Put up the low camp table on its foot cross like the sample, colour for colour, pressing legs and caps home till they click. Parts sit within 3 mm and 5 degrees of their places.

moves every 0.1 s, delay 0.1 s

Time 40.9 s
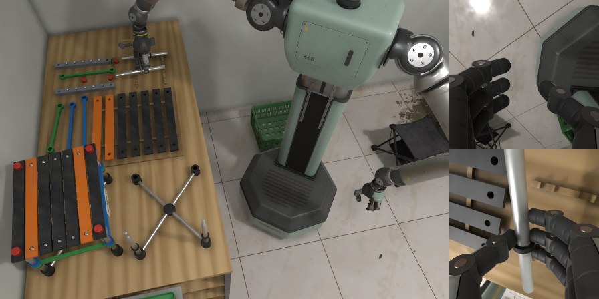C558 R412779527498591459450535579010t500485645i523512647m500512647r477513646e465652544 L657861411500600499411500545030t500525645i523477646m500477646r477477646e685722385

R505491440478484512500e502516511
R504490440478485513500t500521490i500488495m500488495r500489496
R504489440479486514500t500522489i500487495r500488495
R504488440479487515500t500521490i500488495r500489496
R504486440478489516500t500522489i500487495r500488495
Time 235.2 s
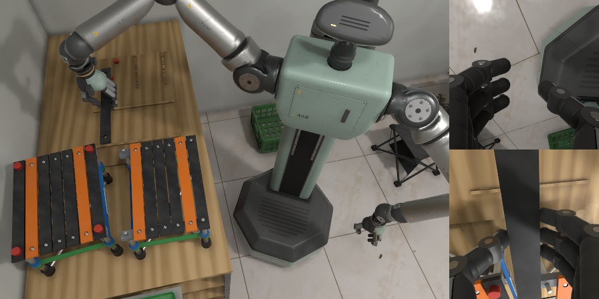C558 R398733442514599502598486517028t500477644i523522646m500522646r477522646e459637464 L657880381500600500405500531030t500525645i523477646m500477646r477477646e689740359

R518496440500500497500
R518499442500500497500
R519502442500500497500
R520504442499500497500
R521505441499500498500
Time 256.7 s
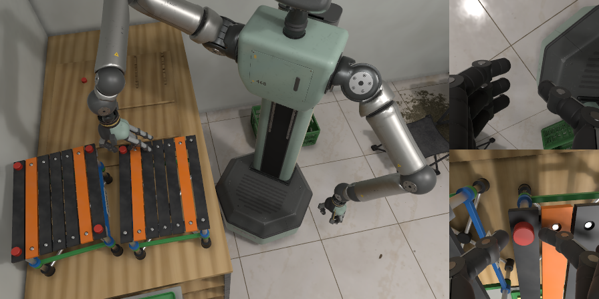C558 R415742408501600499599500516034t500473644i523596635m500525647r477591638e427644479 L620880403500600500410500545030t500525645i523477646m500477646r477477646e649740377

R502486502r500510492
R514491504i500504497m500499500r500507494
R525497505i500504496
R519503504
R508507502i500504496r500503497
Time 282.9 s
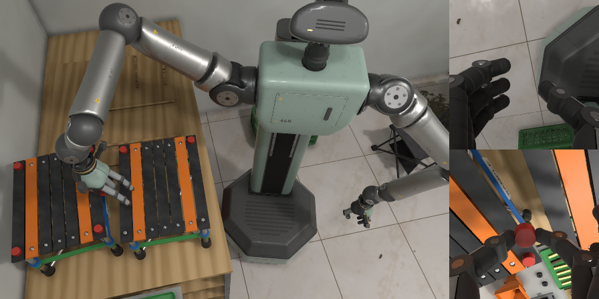C558 R415731354501600500599499487016t500483644i523578645m500517646r477582644e436640425 L651880401500600500400500505030t500525645i523477646m500477646r477477646e688740389

B509505519
hold
hold
hold
hold
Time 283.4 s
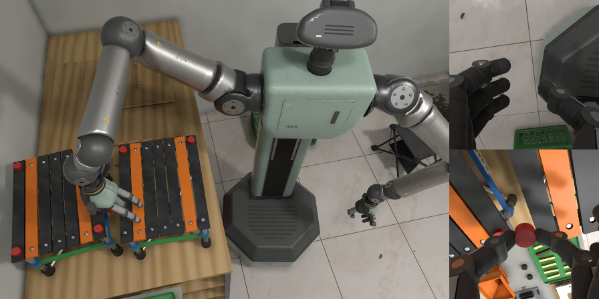C558 R419731348502600499599498490016t500483644i523578645m500517646r477582644e438640419 L653879402500600499400500501030t500525645i523477646m500477646r477477646e690740391

hold
hold
hold
Rt500525488m500460475
hold
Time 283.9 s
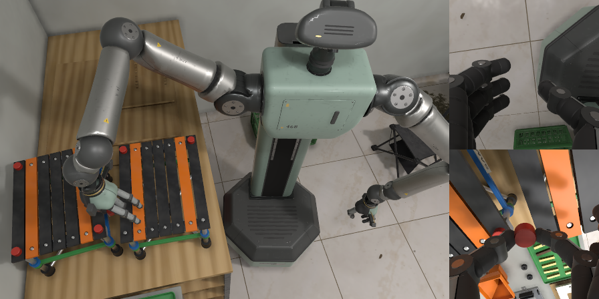C558 R419731347502600500599498490016t500483644i523578645m500517646r477582644e438640419 L654880402500600500400500501030t500525645i523477646m500477646r477477646e690740391

hold
R508500491500505500500
R516501481500511500500
R519508476500515500500
R518515477500516500500
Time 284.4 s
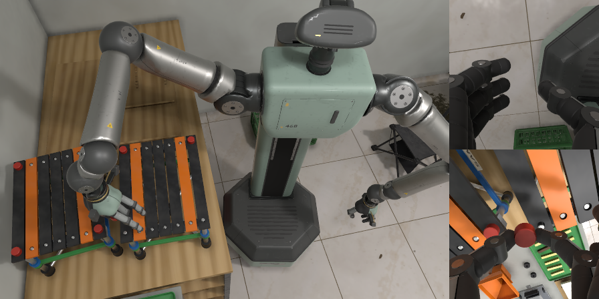C558 R425732340502600500597498476016t500483644i523578645m500517646r477582644e438641412 L654880402500600500400500501030t500525645i523477646m500477646r477477646e690740391

R511516486500511500500
R504513496500506499500
R501507501
hold
hold
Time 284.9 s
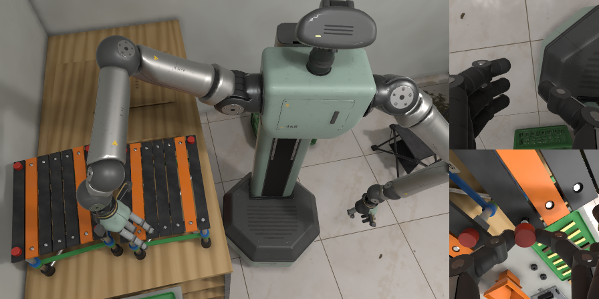C558 R427738336503600500594498465016t500483644i523578645m500517646r477582644e437644408 L653879402500600500400500502030t500525645i523477646m500477646r477477646e690740391

hold
hold
hold
R500504501
R500509501499500501500
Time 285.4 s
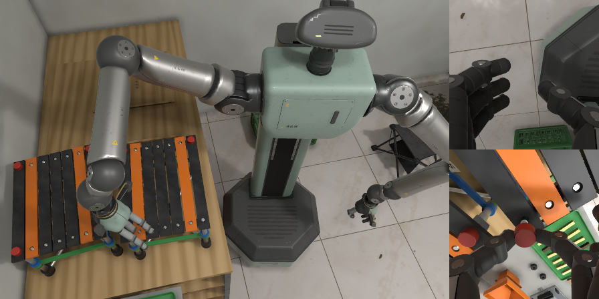C558 R427739336502600500594498465016t500483644i523578645m500517646r477582644e437645408 L654880402500600500400500501030t500525645i523477646m500477646r477477646e690740391

R500510501
R500508502
R500505502
R501505501
R501506501
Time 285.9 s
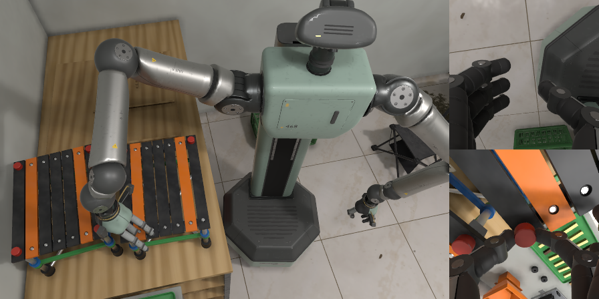C558 R427743336502600499594498465016t500483644i523578645m500517646r477582644e435647408 L654880402500600500400500501030t500525645i523477646m500477646r477477646e690740391

R501507501
hold
R500501501
Rm500459474
hold
Rt500520491m500467482
R500499501t500507498m500488496
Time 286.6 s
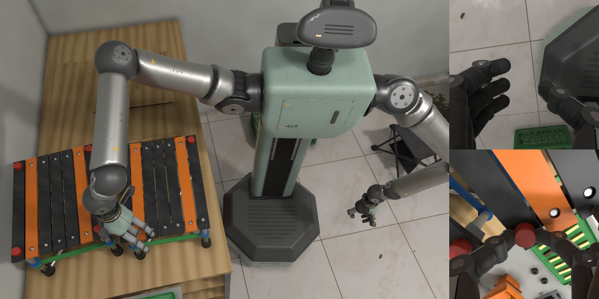C558 R427745336501600499594498465016t500483644i523578645m500517646r477582644e435648407 L654880402500600500400500501030t500525645i523477646m500477646r477477646e690740391

R501498501t500499500m500500501
R501498501500500501500m500501500
hold
Rt500500499m500500499
Rt500497499i500502499m500502499r500501499
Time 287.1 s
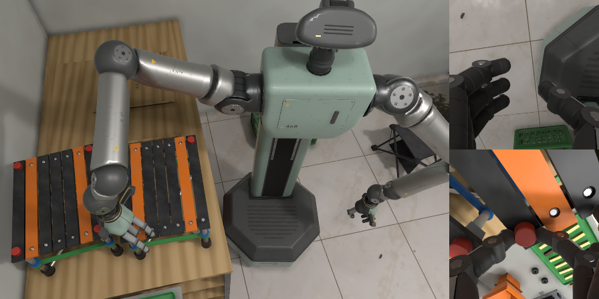C558 R427745336501600500594499465021t500481644i523578645m500519646r477582644e435647407 L654880402500600500400500501030t500525645i523477646m500477646r477477646e690740391

Rt500494500i500509496m500505500r500508495
R500498501t500492500i500514493m500506500r500512492
R500494501t500495501i500517490m500504501r500513491
R500489501i500515490r500513491
R501486501i500512491r500510493
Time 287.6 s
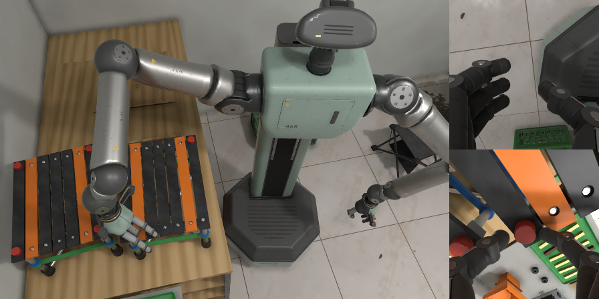C558 R427743336501600500594499465033t500474644i523595636m500525646r477596635e435647408 L654880402500600500400500501030t500525645i523477646m500477646r477477646e690740391

R503486501r500507495
R514491497
R525497493i500502498
R519503495r500501499
R507507499r500502498
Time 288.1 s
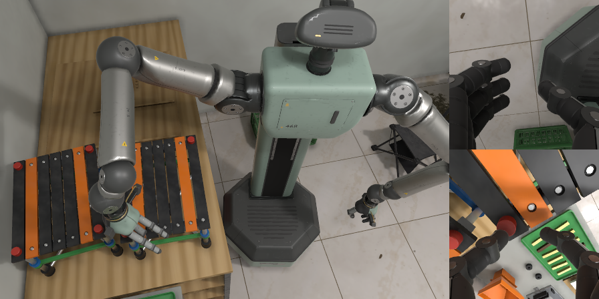C558 R434740334500600500594500465033t500474645i523602630m500525647r477601631e437644406 L654880402500600500400500501030t500525645i523477646m500477646r477477646e690740391

R501509501
R499510502
R499512502
R500515501t500499501r500503497
R500515501t500498502
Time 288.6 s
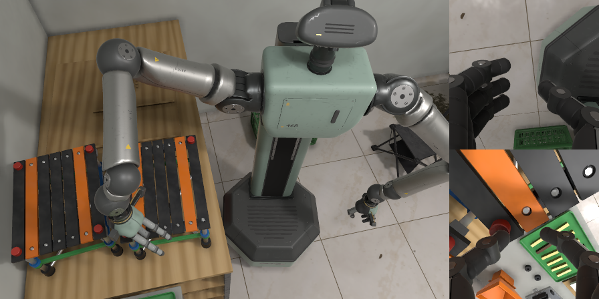C558 R435742334499600499594501465032t500475643i523602629m500525647r477601631e437645405 L654880402500600499400500502030t500525645i523477646m500477646r477477646e690740391

hold
Rt500498503
hold
R499511501t500494503m500503500
R499495501500500498500t500490503m500506500
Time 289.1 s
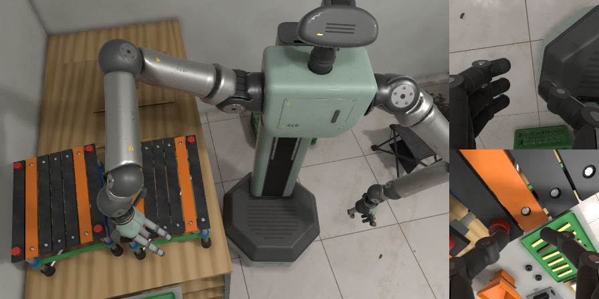C558 R435742334498600500594502465034t500474644i523602629m500525647r477601631e438645404 L654880402500600500400500501030t500525645i523477646m500477646r477477646e690741391

R498477504500500500500t500489503
R487466518t500493501
R477466536t500499499
R467475548t500502499e502488544
R462484550e507486540
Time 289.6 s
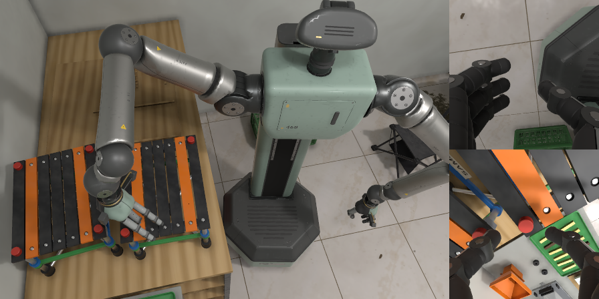C558 R426729346498600499594502465047t500466646i523602629m500531647r477601631e439640419 L654879402500600500400500501030t500525645i523477646m500477646r477477646e690740391

R459488550e506491538
R459491548501499501500t500501499e505496533
R457493548501494502500e507496528
R457495549502488503500e505498525
R456497549503483504500e505498520
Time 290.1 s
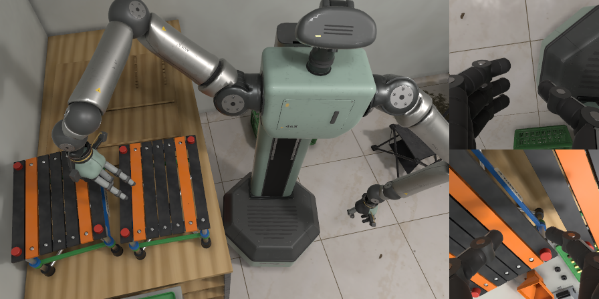C558 R403725371496600500597504474046t500467645i523602629m500531647r477601631e442637437 L654879402500600500400500501030t500525645i523477646m500477646r477477646e690740391

R456500548504479505500e506497514
R455502546505476505500e505497509
R455505544505475505500e501501508
R454509543506473505500e498503505
R453513543507471505500
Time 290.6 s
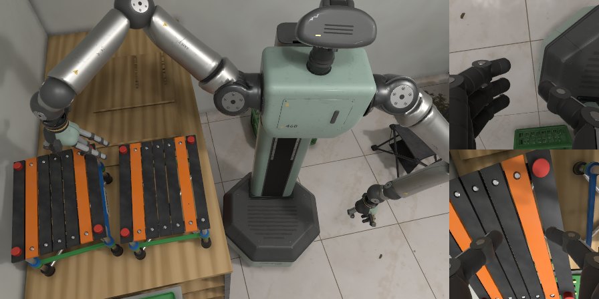C558 R378728396487599503597512519046t500467645i523602629m500531647r477601631e443637443 L654880402500600500400500501030t500525645i523477646m500477646r477477646e690740391

R453516541508471505500
R454520539508470506500
R455525535509470505500
R456530533510470505500
R457535531510471505500
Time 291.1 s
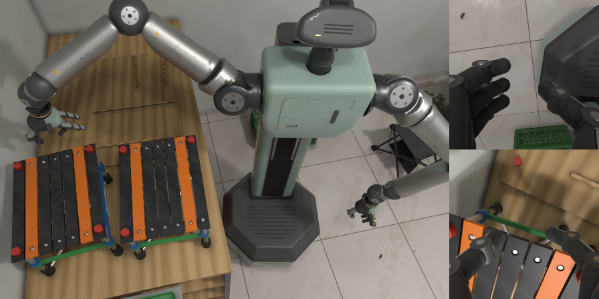C558 R353740416476597508571513569046t500467645i523602629m500531647r477601631e437643440 L654879402500600500400500501030t500525645i523477646m500477646r477477646e690740391

R460540527510472504500
R463546524510474504500
R468550519509478503500
R474555514507485502500
R480557510504492502500
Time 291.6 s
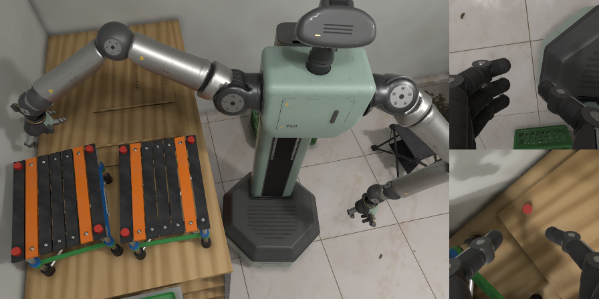C558 R334766429467594511536501593046t500467645i523602629m500531647r477601631e426661434 L653879402500600500400500501030t500525645i523477646m500477646r477477646e690740391

R488552505
R494541502500499501500
R499527500
R501516500
R502507500
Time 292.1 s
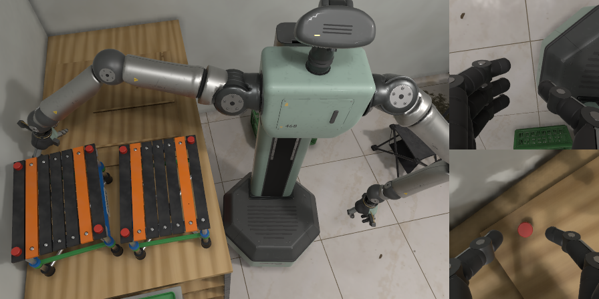C558 R330786430466593511532501595046t500467645i523602629m500531647r477601631e420676431 L653879402500600500400500501030t500525645i523477646m500477646r477477646e690740391

R502502501
hold
hold
R501499500
hold
R501506501t500503500m500496500r500502498
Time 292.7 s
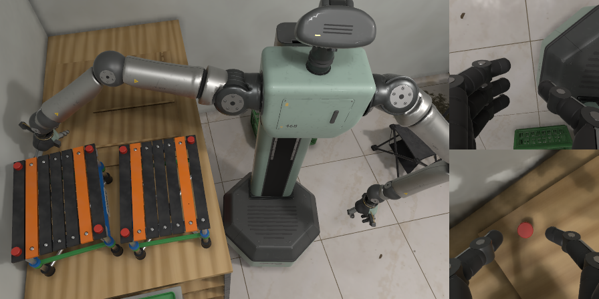C558 R330786430466593511533501595046t500467645i523602629m500531647r477601631e420677431 L653879402500600500400500501030t500525645i523477646m500477646r477477646e690740391

R501520501t500505500m500495500
R501526500m500495500
R501521500t500505500m500496500
R501513501m500494498r500502498
R501508501t500511497i500495504m500482494r500499500
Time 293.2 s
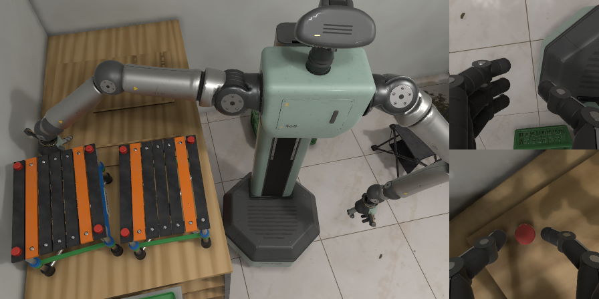C558 R330797430466593511533501595034t500473645i523602629m500525646r477600632e419685430 L653879402500600500400500501030t500525645i523477646m500477646r477477646e690740391

R502504501t500501500i500501500m500499500r500503497
Rm500504502r500503498
Rm500509503r500503498
Ri500501499r500504496
Rm500502500
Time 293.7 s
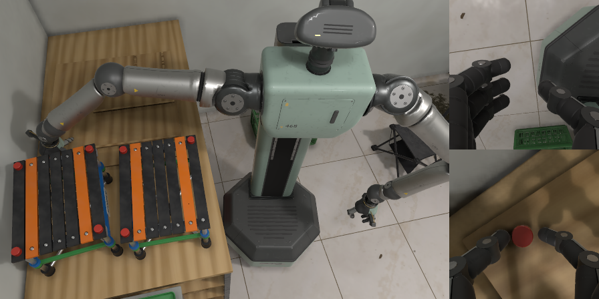C558 R330799430466593511533501595032t500475644i523603629m500524647r477600631e419686429 L653879402500600500400500501030t500525645i523477646m500477646r477477646e690740391

R501499501r500503497
Rr500502498
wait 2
Rt500503500m500497500r500504496
Rt500506500m500493500
Rt500509500m500490500
Rt500509498i500498502m500486496r500503497
Rt500522491i500495504m500468484r500501499
